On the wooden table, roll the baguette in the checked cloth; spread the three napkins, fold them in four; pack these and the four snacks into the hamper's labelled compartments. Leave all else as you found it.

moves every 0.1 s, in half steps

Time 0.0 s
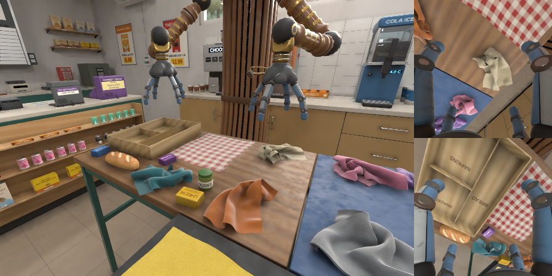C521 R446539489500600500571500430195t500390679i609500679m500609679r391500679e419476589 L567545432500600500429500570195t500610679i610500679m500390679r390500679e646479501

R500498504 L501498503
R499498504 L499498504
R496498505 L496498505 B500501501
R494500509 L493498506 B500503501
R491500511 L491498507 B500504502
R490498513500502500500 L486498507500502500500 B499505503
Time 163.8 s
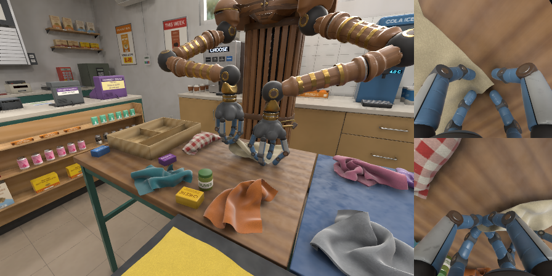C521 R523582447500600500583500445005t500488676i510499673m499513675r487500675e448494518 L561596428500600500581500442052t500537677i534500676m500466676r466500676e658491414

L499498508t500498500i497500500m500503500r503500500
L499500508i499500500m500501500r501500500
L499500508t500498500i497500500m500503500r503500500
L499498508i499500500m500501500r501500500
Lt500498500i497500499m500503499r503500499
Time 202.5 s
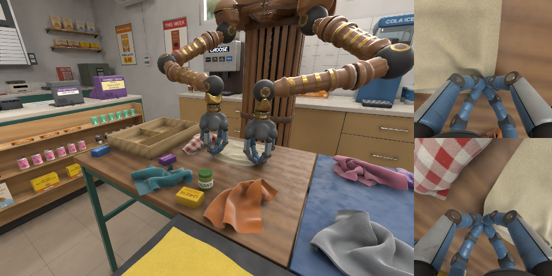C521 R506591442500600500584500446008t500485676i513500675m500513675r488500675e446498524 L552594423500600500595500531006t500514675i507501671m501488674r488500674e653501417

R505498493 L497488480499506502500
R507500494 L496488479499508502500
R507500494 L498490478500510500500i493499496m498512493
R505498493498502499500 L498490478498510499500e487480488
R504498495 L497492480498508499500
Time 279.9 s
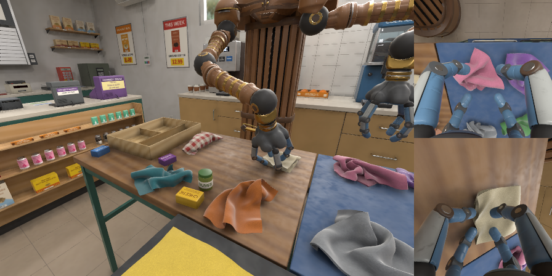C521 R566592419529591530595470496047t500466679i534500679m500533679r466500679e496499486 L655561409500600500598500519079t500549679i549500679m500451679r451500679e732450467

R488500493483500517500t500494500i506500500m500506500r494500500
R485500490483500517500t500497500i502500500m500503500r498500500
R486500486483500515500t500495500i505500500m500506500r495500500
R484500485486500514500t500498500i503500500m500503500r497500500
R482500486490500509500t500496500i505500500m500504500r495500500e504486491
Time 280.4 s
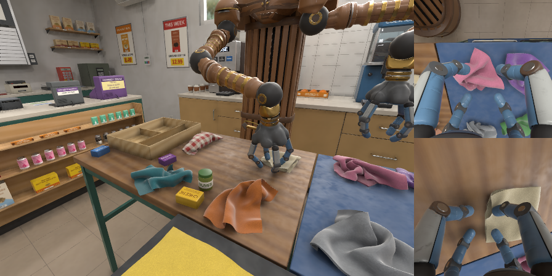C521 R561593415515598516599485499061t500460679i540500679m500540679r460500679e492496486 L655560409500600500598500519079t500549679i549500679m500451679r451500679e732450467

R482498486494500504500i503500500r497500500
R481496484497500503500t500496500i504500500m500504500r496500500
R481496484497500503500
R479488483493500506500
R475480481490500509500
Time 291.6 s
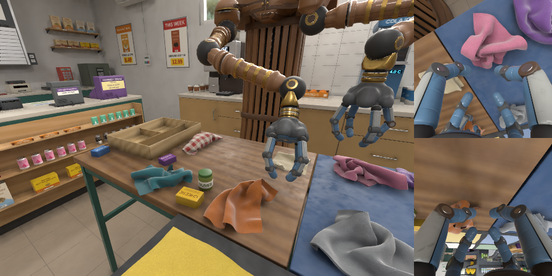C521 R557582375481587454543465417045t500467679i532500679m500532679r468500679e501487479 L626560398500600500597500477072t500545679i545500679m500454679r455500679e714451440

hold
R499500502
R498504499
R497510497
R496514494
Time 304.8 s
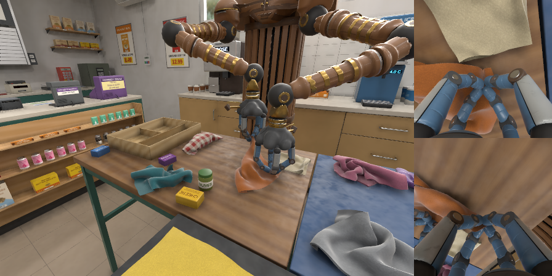C521 R549580451500600492572506570004t500488676i510499675m501512676r489503675e462466494 L560596405500600500598500482010t500517672i511501670m500488670r489501669e656486411

L497498503
Lt500497500m500504499
L497498503i495499498m500505498r504499499
Lt500497500
L497498503t500496498i494499497m500506497r505499498e489494496
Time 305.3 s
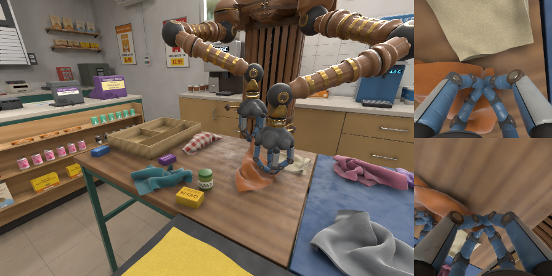C521 R549580451500600492572506570004t500488676i510499675m501512676r489503675e462466494 L559596405500600500598500482008t500516673i510501671m500488671r490501670e656486411

Lt500496498i493499497m500507497r505499498e491496496
Lt500496498r505499498
hold
Lt500496498i493500496m500508496r506499497
Lt500495498i492500496
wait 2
Lm500509495r507499496
Lt500494497i491500495
hold
R499496502502498501500 L500494504
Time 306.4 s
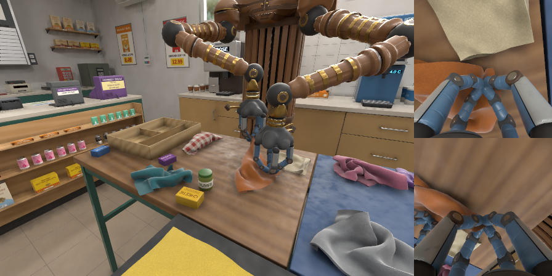C521 R549580451500600492572506570004t500488676i510499675m501512676r489503675e462466494 L559596405500600500598500482007t500515674i510500672m500488673r491501671e655485411

R497490501504494501500 L499486504m500510495r508499496
R494480500508488501500 L499470502500498500500
R487470499513484501500 L499456504500496500500
R480460501508478501500 L495446507500494500500t500494497i490500494
R473452502504474500500 L493440506500494500500
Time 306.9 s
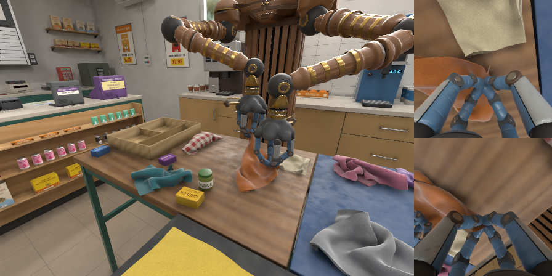C521 R546574451500600499562501579004t500488676i510499675m501512676r489503675e461460494 L559587405500600500599500485005t500514674i509501673m500489673r492502672e657481410

R467448502503472499500e477456514 L493438508500494500500m500510494e495468491
R461446501502470501500 L492438510501492498500t500494497m500511494r508499496e493466491
R458444503500470500500 L491438511501492498500t500506504i509499506m500492505r490499507e490472492
R458444503500472500500 L490440513500492500500t500503505i506499507m500495506r493499507e494476493
R458446503502474501500 L488440513500490500500i505499505m500497504r495499505e494474493
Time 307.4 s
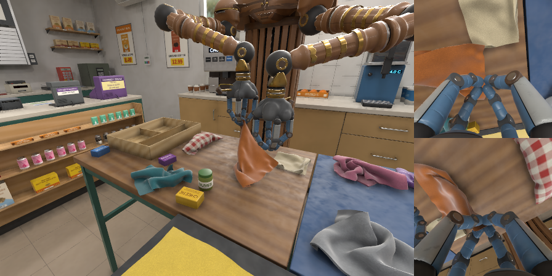C521 R536559451500600500538500593003t500488676i510498675m501512676r489503675e453447500 L556570407500600500600500492014t500518678i514500677m500484677r486501677e657472408

R459448501502474501500 L488440514500490500500t500497501i499500502m500502501r501499502
R457452500500476500500 L487442516500490500500t500494500i495500500m500505500r504500500
R471470501500486500500 L490462513t500494500i495500500m500505500r505500500
R490490503 L495486507501498498500t500495500i494500500m500505500r505500500
L499500502t500494500i494500500m500506500r506500500
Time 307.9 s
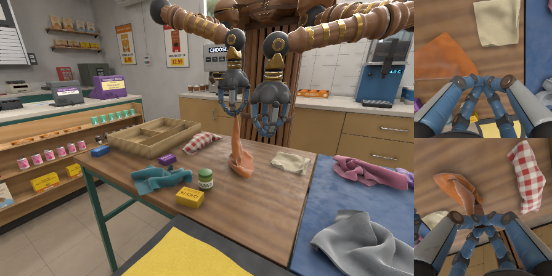C521 R527550451500600500522500598004t500488676i510498675m502512676r489503675e448440506 L554559410500600500600500499006t500513680i512500680m500487680r488500680e656467407

Lt500493499i494500499m500507499r506500499
L500498504t500494497i492500496m500507496r507500496
Lt500492496i490500495m500510495r510500495
L499496504
R499498504 Li490500495
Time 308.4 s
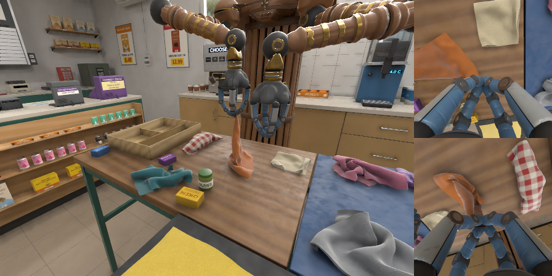C521 R527550450500600500522500598004t500488676i510498675m502512676r490503675e448440506 L554559410500600500600500499003t500511681i511500681m500488681r489499681e656467407

hold
Lt500493496i491500495
Lm500509495r509500495
hold
Lt500494496
R499496504 L503500503
L510500502497500501500i491499495r508499495
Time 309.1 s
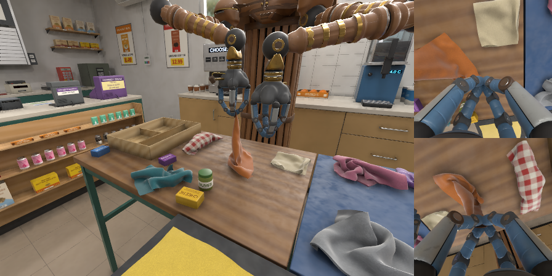C521 R527550450500600500522500598004t500488676i510498675m502512676r490503675e448440506 L554559410500600500600500499003t500511680i511500681m500488681r490500681e656467407

R501492503 L519502501497498501500t500495497i493499496m501507496r507499496
R501486503 L530504501495496502500t500496498i496499497m501505497r504499497
R502482501 L539506505495496502500t500503499i503499498m501498498r496499499
R504482501 L545506507495496502500t500504499i503500498
R504482501 L543508511493496501500t500504499i504500499m500497499r495500499
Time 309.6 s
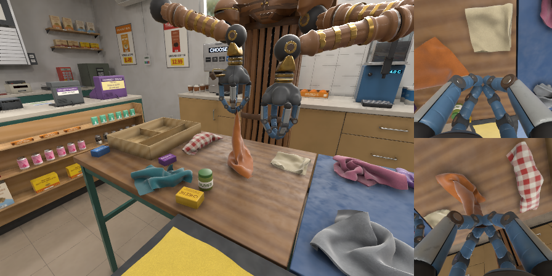C521 R528546450500600500522500598004t500488676i510498675m502512676r490503675e448439507 L564561410498600495600502503008t500514679i513499679m501486679r486499679e666468410

R502482501 L537508515493496501500t500504500i504500500m500497500
R503482499 L530508521492496503500t500505500i506500500m500494500r494500500e530500512
R504484500 L526508528492494503500i504500500m500496500r497500500
R506484500 L524508536490492504500t500505500i505500500m500495500r495500500
R507484499 L522510541487490506500t500503500i503500500m500497500r497501500
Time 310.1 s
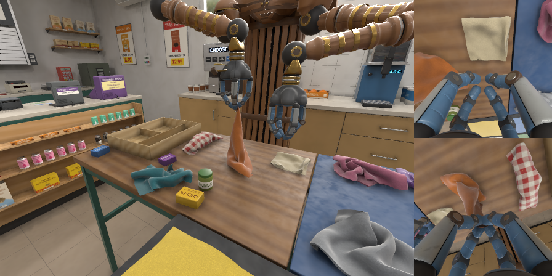C521 R529541449500600500522500598004t500488676i510498675m502512676r490503675e449437506 L572564417495599486599506508021t500521679i520499679m501480679r480499679e676469414

R507484499 L519508549486490507500t500505500i506500500m500494500r494501500
R507486499e509490493 L519506555486490507500t500502500i503501500m499497500r497501500
R508486497 L516508556485490505500t500504500i505501500m499495500r495500500
R509486495 L512510556487490506500i502500500m499498500r498500500
R509486495 L509510553486490507500t500505500i506500500m500494500r494500500
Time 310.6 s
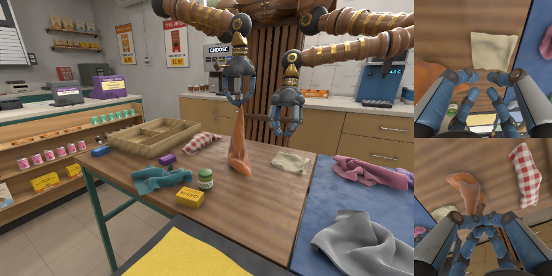C521 R532538447500600500522500598004t500488676i510498675m502512676r490503675e451434505 L577566430490596473597515517032t500526679i525500679m500475679r475500679e681478418

R510488496 L505510547486490507500t500503500i503500500m500497500r497500500
R513488494 L499510540486490507500t500505500i506500500m500495500r494500500
R513488494 L493510534486490507500t500503500i503500500m500497500r497500500e475540503
R513490494 L485512531484490509500t500505500i506500500m500494500r494500500
R511494494 L479512530484490509500i503500500m500497500r497500500
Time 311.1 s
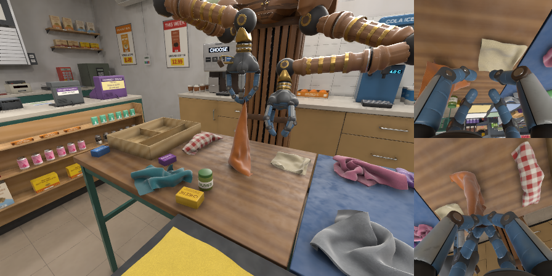C521 R535535445500600500522500598004t500488676i510498675m502512676r490503675e453433502 L575570439485590458594526523045t500533679i532500679m500468679r468500678e677490421

R511494494 L474514533486490509500t500505500i505500500m500494500r494500500
R513494494 L469514535485490511500m500497500r497500500
R515496495 L466514536485490511500t500505500i506500500m500494500r494500500
R516496493 L464514537485490511500t500503500i503500500m500497500r497500500
R513496494e516498487 L462514534486490509500t500505500i506500500m500494500r494500500
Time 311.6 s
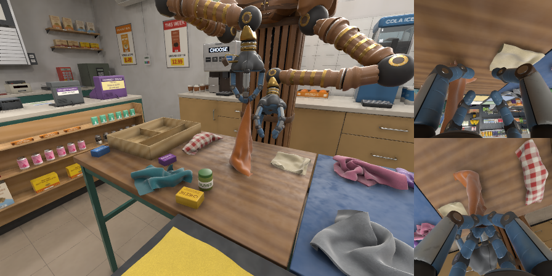C521 R539534442500600500522500598004t500488676i510498675m502512676r490503675e456434499 L566573448481581445588539528057t500539679i538500679m500462679r462500679e663508424

R510496496 L464514531487492510500t500503500i502500500m500498500r498500500
R508496497 L472510526491494507500t500505500i506500500m500494500r494500500
R507498499 L482506519494496504500t500504500
L489502511497498503500
L496500505497500501500
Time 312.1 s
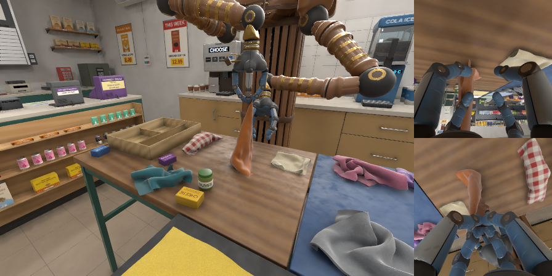C521 R541534441500600500522500598004t500488676i510498675m502512676r490503675e459433498 L560575452479577439584546529069t500545679i544500679m500456679r456500679e653518427

hold
hold
hold
hold
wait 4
L500500506t500499500r501500500
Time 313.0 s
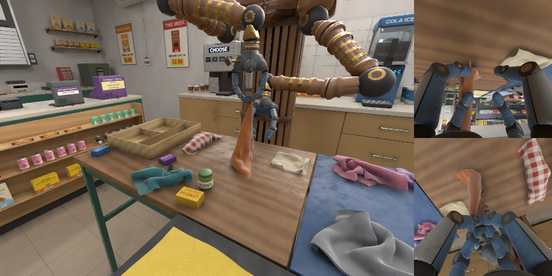C521 R541534441500600500522500598004t500488676i510498675m502512676r490503675e459433498 L560575452479577439584546529070t500545679i545500679m500455679r455500679e653518427

L502502512500498500500t500497500i498500500m500502500r502500500
L503506520t500497499i496500499m500504499r503500499
L502508527500496500500t500493498i490500497m500510497r509500497e483514506
L498510527t500497500i497500500m500503500r503500500e478518511
L492512525498496499500t500498500i497500500m500503500r503500500
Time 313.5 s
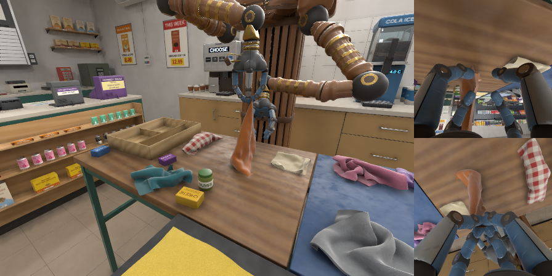C521 R541534441500600500522500598004t500488676i510498675m502512676r490503675e459433498 L561578458481577439583546531058t500539678i538500678m500462678r461500677e650522429

L487512523500496500500t500501501i502500502m500498502r497500502
L484514517500496500500t500497501i497500501m500503501r502500501
L481514514500494500500r503500501
L477514514t500495500i495500500m500505500r504500500
L477514514500496500500t500496500i496500500m500504500r505500500
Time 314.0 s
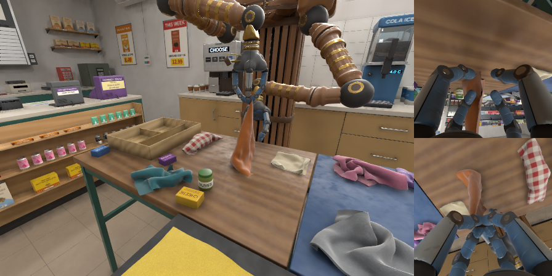C521 R541534441500600500522500598004t500488676i510498675m502512676r490503675e459433498 L555582461484577438582545534051t500535679i535500679m500465679r463500679e643529435

L481512514t500497499i497500499m500504499r503500499
L487508510500498500500t500493497i490500496m500510496r510500496
L491504507t500499500i499500500m500501500r501500500
Lt500496499i494500498m500506498r506500498
Lt500492497i488500495m500512495r512500495
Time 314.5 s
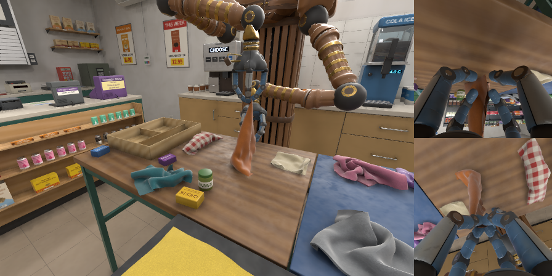C521 R541534441500600500522500598004t500488676i510498675m502512676r490503675e459433498 L553584463485577438582545536038t500529677i528500677m500472677r471500677e640532437

Lt500501501i501500501m500499501r499500501
Lt500505502i507500503m500493503r494500503
hold
hold
L503498499r499500501
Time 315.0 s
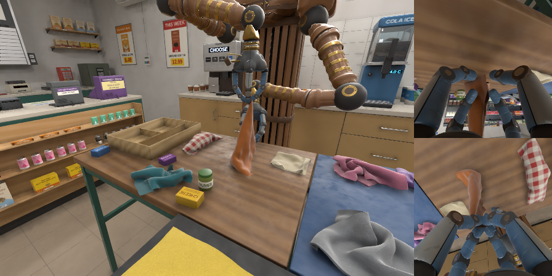C521 R541534441500600500522500598004t500488676i510498675m502512676r490503675e459433498 L553584463485577438582545536044t500532679i532500678m500468679r468500678e640532437

L506498496t500499500i499500500m500502500r501500500
L509498493t500495498i492500497m500508497r507500497
L510498491503500499500t500499500i499500500m500501500r501500500
L510498487t500496499i495500498m500505498r506500498
L507498483503500499500t500501501i502500502m500498502r498500502
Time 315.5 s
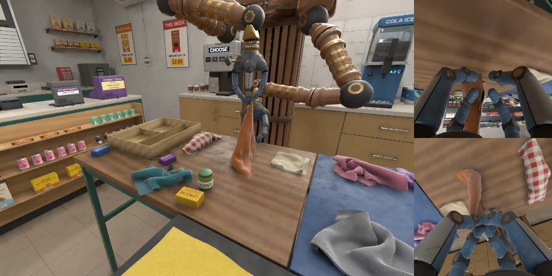C521 R541534441500600500522500598004t500488676i510498675m502512676r490503675e459433498 L555584460485578439582545536038t500529678i529500677m500472677r471500678e644530435

L503498482t500499500i499500500m500502500r501500500
L503498482502500501500t500495498i493500497m500507497r507500497
L506500485t500498501i498500501m500501501r502500501
L508500486t500499500i498500500m500502500r502500500
L509498484t500502501i504500502m500497502r496500502
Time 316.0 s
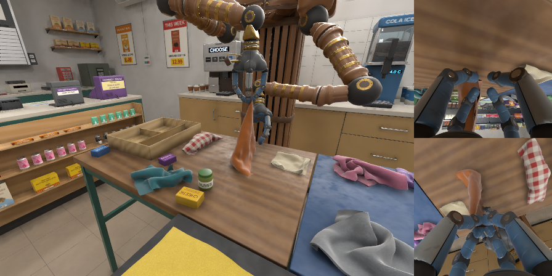C521 R541534441500600500522500598004t500488676i510498675m502512676r490503675e459433498 L557584454485578440582544537032t500527678i526500678m500475678r475500678e649526433

L508498486501500498500t500497501i498500501m500502501r502500501
L505498487t500497499i496500498m500504498r504500498
L501496487t500500501i500500501m500500501r500500501
L499498491t500499500i499500500m500501500r501500500
L499498497t500494498i492500497m500508497r508500497
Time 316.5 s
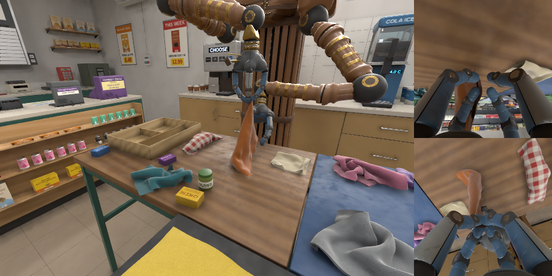C521 R541534441500600500522500598004t500488676i510498675m502512676r490503675e459433498 L558584450486579440582543537029t500525679i524500678m500476678r476500678e651524432

Lt500499500i501500500m501500500r500501500
Lt500495498i493500497m500507497r507500497
Lt500502501i503500502m500496502r497500502
Lt500498499i498500499m500502499r502500499
Lt500503501i503500502m500496502r496500502
hold
Lr497500502
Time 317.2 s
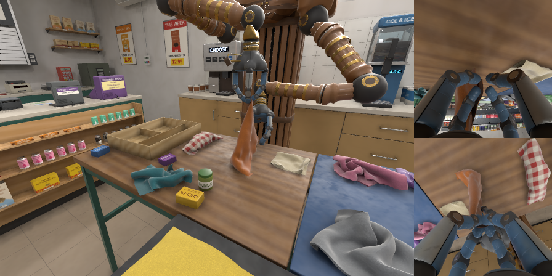C521 R541534441500600500522500598004t500488676i510498675m502512676r490503675e459433498 L558584450485579440582543537025t500523678i522500678m500478678r477500678e651524432

Lt500501501
Lt500500501
hold
L500498500t500499500r501500500
L503496499t500496498i495500498m500505498r507500497
L503494497t500498500i499500501m500501501r502500500
L501494496t500496501i497500501m500503501r504500501
L501496498t500497501i498500501m500503501r502500501
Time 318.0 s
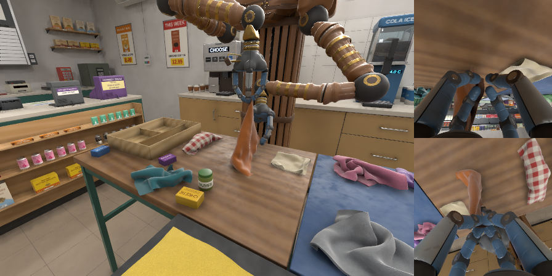C521 R541534441500600500522500598004t500488676i510498675m502512676r490503675e459433498 L558583449485579440582543537022t500520679i521500679m500479679r480500679e652523431

Lt500497499i495500498m500505498r505500498
Lt500491495i486500493m500514493r514500493
Lt500495500i496500500m500504500r504500500
Lt500498501
Lt500499502i500500503m499500503r500499503
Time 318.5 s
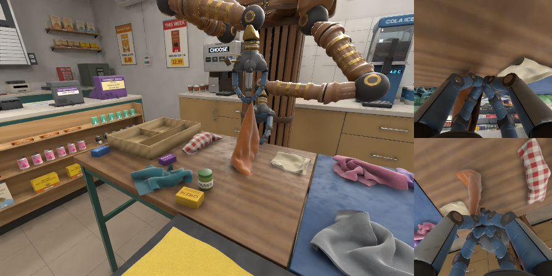C521 R541534441500600500522500598004t500488676i510498675m502512676r490503675e459433498 L558583449485579440582543537008t500514679i514500678m500486678r486501678e653523431

Lt500496500i497500501m500504501r503499501
Lt500495500i495500500m500505500r505500500
Lt500494499i494500499m500507499r506500499
Lt500494499i493501499m500508500r507500499
Lt500493499i491501500m499510500r509499500
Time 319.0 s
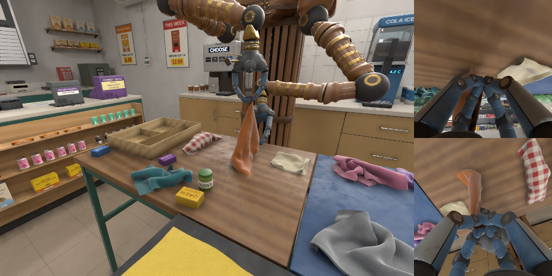C521 R541534441500600500522500598004t500488676i510498675m502512676r489503675e459433498 L558583449485579440582543537004t500511680i513499681m501488682r488501681e653523431

Lt500492499i491501500m499505498r510499499
Lt500490498i493501496m499506495r512499497
Lt500487493i481501492m499520491r519500492
Lt500482489i472502486m499530486r528500486
Lt500479486i466502482m499536481r534500481
